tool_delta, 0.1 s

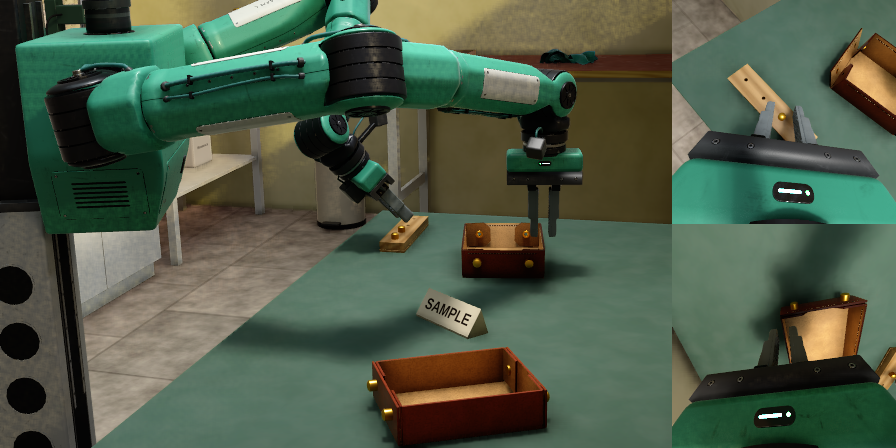R 301 428 1519, 0 100 0, -99 0 15, 16. L 95 449 1736, 63 74 23, 35 0 -94, 28. Base. Camera 503, -1 26 97, 100 4 0

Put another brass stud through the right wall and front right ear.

R492500499500500527500 L498500502 B500500500
